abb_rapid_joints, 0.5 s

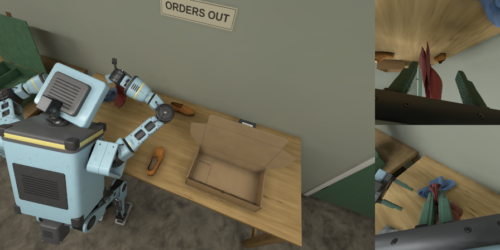R joints 139 41 -72 112 80 -66 37, 557 -72 333, 63 52 -57, 65 -76 3, 6. L joints 120 52 -78 107 117 -49 133, 539 97 186, 17 -82 -55, 97 5 22, 70. Torso joints 319. Base. Camera -269 -641 1071, 60 6 -79, 19 -98 6
T_ROB_R: MoveAbsJ [138.5,41.2,-72.3,112.2,79.7,-66.1,36.8], vmax, fine, tool0;
T_ROB_R: g_MoveTo 6.1;
T_ROB_L: MoveAbsJ [120.2,52.1,-78.1,107.1,117.5,-48.9,133.1], vmax, fine, tool0;
T_ROB_L: g_MoveTo 70.0;
Set_torso [318.9];
Set_base [0.0,0.0,0.0];

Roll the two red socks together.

T_ROB_R: MoveAbsJ [140.1,34.6,-73.0,105.6,68.8,-66.1,45.8], vmax, fine, tool0;
T_ROB_R: g_MoveTo 2.3;
T_ROB_L: MoveAbsJ [119.4,56.1,-80.7,112.7,110.1,-34.7,152.9], vmax, fine, tool0;
